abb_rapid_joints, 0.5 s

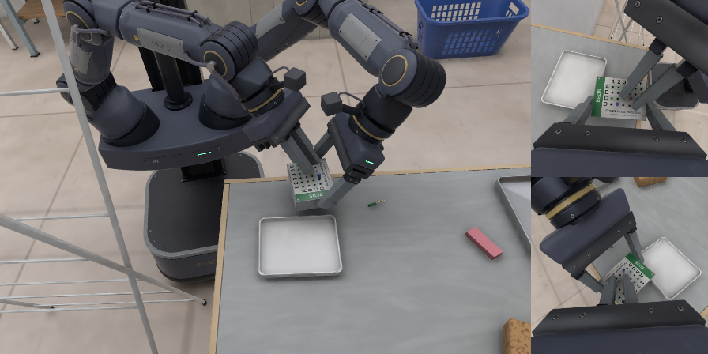R joints -51 57 -9 47 -5 53 -2, 545 273 924, 40 45 -80, 75 -66 0, 13. L joints 23 39 23 48 0 98 -97, 564 286 897, -2 -57 -82, -100 3 0, 89. Torso joints 301. Camera 1007 160 1417, -67 5 -74, 17 98 -8
T_ROB_R: MoveAbsJ [-51.4,57.4,-8.8,46.8,-5.2,53.5,-2.4], vmax, fine, tool0;
T_ROB_R: g_MoveTo 12.7;
T_ROB_L: MoveAbsJ [23.0,39.4,22.6,47.6,0.5,97.7,-96.6], vmax, fine, tool0;
T_ROB_L: g_MoveTo 89.4;
Set_torso [300.8];

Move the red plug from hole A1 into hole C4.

T_ROB_R: MoveAbsJ [-52.6,53.1,-8.9,47.4,-5.6,57.2,-2.1], vmax, fine, tool0;
T_ROB_L: MoveAbsJ [23.1,39.3,22.5,47.5,0.7,97.4,-95.9], vmax, fine, tool0;
T_ROB_L: g_MoveTo 80.0;
